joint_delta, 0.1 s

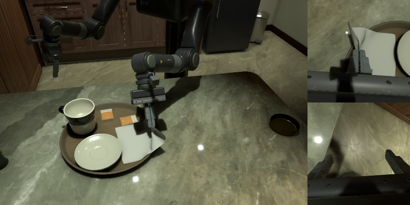R joints 50 5 68 -10 -112 20, 662 -239 81, 10 -29 -95, -29 -92 25, 110. L joints 42 15 73 -11 -91 52, 699 366 77, 39 42 -82, 78 -63 4, 2. Torso joints 633. Camera 1188 720 648, -64 -45 -62, -58 82 0

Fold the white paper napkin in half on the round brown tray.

R500500501500499500500 L542482446478503484498
